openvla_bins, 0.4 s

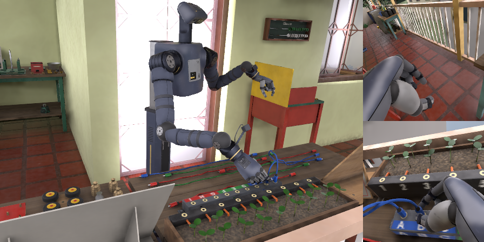R 325 219 1108, 67 59 45, 28 36 -89, 2, tips 14 34 124, 17 58 126, 7 45 63, -10 43 56, -22 42 51. L 541 -163 1788, 18 98 -1, -98 17 -8, 15, tips 15 -26 124, 15 -67 125, 6 -43 75, -10 -40 66, -21 -39 60. Base. Camera 611, 4 -95 -32

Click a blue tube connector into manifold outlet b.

128 128 128 128 128 128 0 128 134 126 129 120 125 128 128 128 128 128 128 128 128 128 128 128 128 128 128 128 39 128 128 128 128 128 128 128 128 128 128 128 128 128 128 128 128 128 128
